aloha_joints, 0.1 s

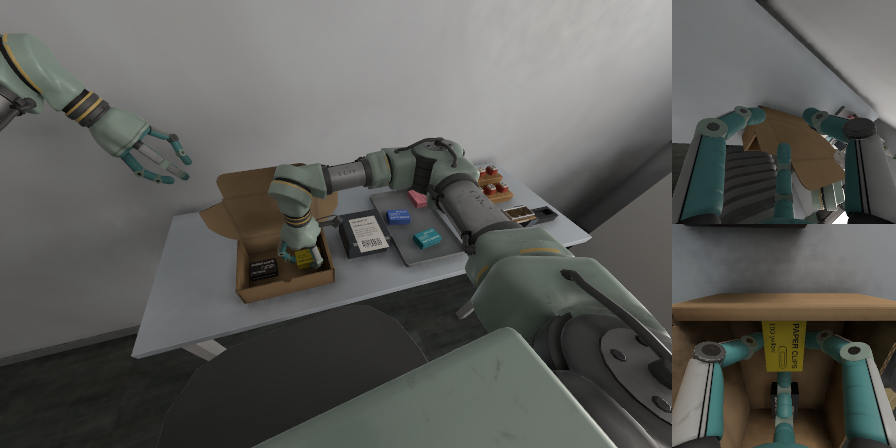R joints 83 24 -93 108 -131 105 86, 449 -68 34, 0 0 -100, -81 58 0, 47, tips 0 -32 146, 28 16 146, -26 16 146. L joints 97 27 -78 52 -108 114 -42, 640 163 239, 0 -45 -89, 83 -49 25, 50, tips 0 33 147, 29 -16 147, -28 -16 147. Torso joints 312. Base. Head -20 48. Camera 101 -27 545, 62 -23 -75, -35 -94 0
[1.685, 0.466, -1.360, 0.899, -1.886, 1.981, -0.738, 0.35, 0.000, 0.033, 0.147, 0.029, -0.016, 0.147, -0.028, -0.016, 0.147, 1.449, 0.426, -1.619, 1.879, -2.286, 1.825, 1.508, 0.33, 0.000, -0.032, 0.146, 0.028, 0.016, 0.146, -0.026, 0.016, 0.146, 0.312, 0.000, 0.000, 0.000, -0.356, 0.837]

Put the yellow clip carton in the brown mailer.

[1.685, 0.466, -1.360, 0.899, -1.886, 1.981, -0.739, 0.35, 0.000, 0.033, 0.147, 0.029, -0.017, 0.147, -0.029, -0.017, 0.147, 1.434, 0.427, -1.626, 1.877, -2.299, 1.813, 1.513, 0.22, 0.000, -0.023, 0.144, 0.018, 0.007, 0.142, -0.018, 0.011, 0.143, 0.313, 0.000, 0.000, 0.000, -0.356, 0.837]
